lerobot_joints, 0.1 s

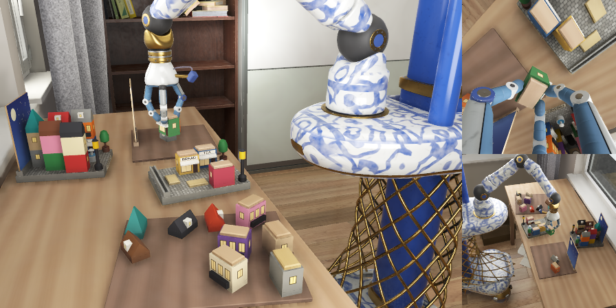R joints -8 50 -51 97 45 56 -83, 500 -220 139, 0 0 -100, 91 41 0, 32, tips 0 -35 147, 15 10 146, -15 10 145. Torso joints 531. Base. Camera 617 835 447, -26 -89 -37, -96 28 -1
{"j1.pos": -8.3, "j2.pos": 49.9, "j3.pos": -50.7, "j4.pos": 96.7, "j5.pos": 45.2, "j6.pos": 56.1, "j7.pos": -83.2, "grip.pos": 22, "thumb_x.pos": 0.0, "thumb_y.pos": -35.2, "thumb_z.pos": 146.6, "index_x.pos": 14.5, "index_y.pos": 10.3, "index_z.pos": 145.7, "middle_x.pos": -15.0, "middle_y.pos": 10.4, "middle_z.pos": 145.1, "t1.pos": 530.5, "forward.pos": 0.0, "left.pos": 0.0, "turn_left.pos": 0.0}

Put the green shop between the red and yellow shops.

{"j1.pos": -14.3, "j2.pos": 50.1, "j3.pos": -54.4, "j4.pos": 100.6, "j5.pos": 48.0, "j6.pos": 56.5, "j7.pos": -65.9, "grip.pos": 11, "thumb_x.pos": 0.0, "thumb_y.pos": -21.2, "thumb_z.pos": 142.1, "index_x.pos": 10.7, "index_y.pos": 1.0, "index_z.pos": 142.7, "middle_x.pos": -12.1, "middle_y.pos": 2.6, "middle_z.pos": 143.0, "t1.pos": 530.3, "forward.pos": 0.2, "left.pos": 0.0, "turn_left.pos": 0.0}
